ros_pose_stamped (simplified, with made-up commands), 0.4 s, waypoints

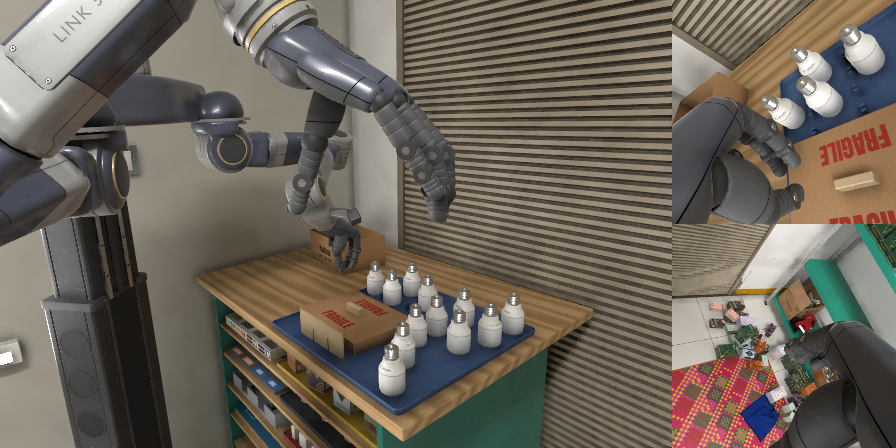R 482 -344 435, 0 0 -100, 100 0 0, 96, tips 15 -12 123, 21 106 124, 4 106 125, -13 107 122, -28 104 102. L 334 263 155, -7 12 -99, -44 -89 -8, 12, tips 15 -33 124, 23 -61 126, 7 -61 126, -10 -40 66, -22 -39 60. Base. Camera 539 -701 510, -22 94 -25, 98 21 -4
right_pose: {position: {x: 0.4824, y: -0.3439, z: 0.4352}, orientation: {x: -0.707, y: -0.707, z: 0.001, w: 0.001}}
right_gripper: {position: 0.0960}
right_thumb: {thumb_x: 0.0149, thumb_y: -0.0120, thumb_z: 0.1231}
right_index: {index_x: 0.0211, index_y: 0.1056, index_z: 0.1242}
right_middle: {middle_x: 0.0039, middle_y: 0.1063, middle_z: 0.1253}
right_ring: {ring_x: -0.0126, ring_y: 0.1067, ring_z: 0.1216}
right_little: {little_x: -0.0281, little_y: 0.1044, little_z: 0.1022}
left_pose: {position: {x: 0.3344, y: 0.2632, z: 0.1550}, orientation: {x: -0.971, y: 0.226, z: 0.050, w: 0.051}}
left_gripper: {position: 0.0124}
left_thumb: {thumb_x: 0.0146, thumb_y: -0.0331, thumb_z: 0.1242}
left_index: {index_x: 0.0234, index_y: -0.0606, index_z: 0.1256}
left_middle: {middle_x: 0.0067, middle_y: -0.0605, middle_z: 0.1255}
left_ring: {ring_x: -0.0100, ring_y: -0.0401, ring_z: 0.0659}
left_little: {little_x: -0.0217, little_y: -0.0388, little_z: 0.0597}
base: {forward: 0.0000, left: 0.0000, turn_left: 0.000}

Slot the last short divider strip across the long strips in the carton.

right_pose: {position: {x: 0.4822, y: -0.3446, z: 0.4349}, orientation: {x: -0.707, y: -0.707, z: 0.000, w: 0.001}}
left_pose: {position: {x: 0.3066, y: 0.1710, z: 0.1476}, orientation: {x: -0.944, y: 0.322, z: 0.056, w: 0.053}}
left_gripper: {position: 0.0126}
left_thumb: {thumb_x: 0.0147, thumb_y: -0.0331, thumb_z: 0.1242}
left_ring: {ring_x: -0.0100, ring_y: -0.0401, ring_z: 0.0658}
left_little: {little_x: -0.0214, little_y: -0.0387, little_z: 0.0596}
base: {forward: 0.0001, left: 0.0000, turn_left: 0.000}
